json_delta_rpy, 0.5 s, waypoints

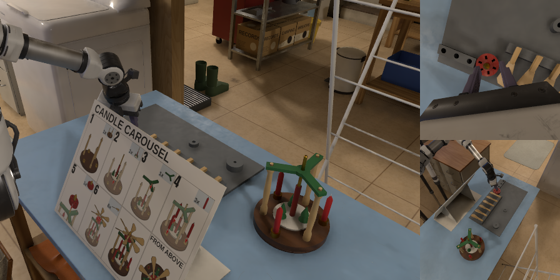R 705 356 95, 29 20 -93, 57 -82 0, 40. Base. Camera 199 -473 685, 60 57 -56, 71 -70 5

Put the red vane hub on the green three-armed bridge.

{"arm": {"position": {"x": -4.4, "y": 12.7, "z": -6.0}, "rotation": {"roll": 0.1, "pitch": 0.0, "yaw": 4.7}, "grip": 0.39}, "base": {"forward": -0.7, "left": -0.2, "turn_left": 0.0}}
